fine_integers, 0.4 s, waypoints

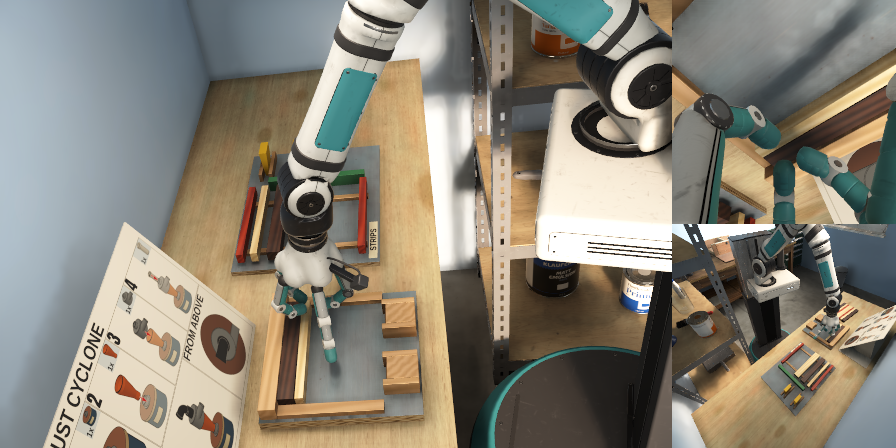R 515 225 72, 12 4 -99, 96 25 13, 20, tips 0 -18 133, 112 -37 130, 11 15 133, -10 15 132, -109 -35 133. Base. Camera 115 982 985, 30 -69 -66, -95 -28 -14
51533,22520,7228,18730,24234,1608,2017,0,-1814,13289,11218,-3662,12961,1100,1453,13259,-1034,1460,13225,-10850,-3524,13315,0,0,0

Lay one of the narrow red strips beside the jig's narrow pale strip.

50821,7928,7208,19019,24538,705,2008,0,-1828,13295,11242,-3663,12940,1071,1466,13253,-1049,1465,13221,-11163,-3619,13023,8,-9,2
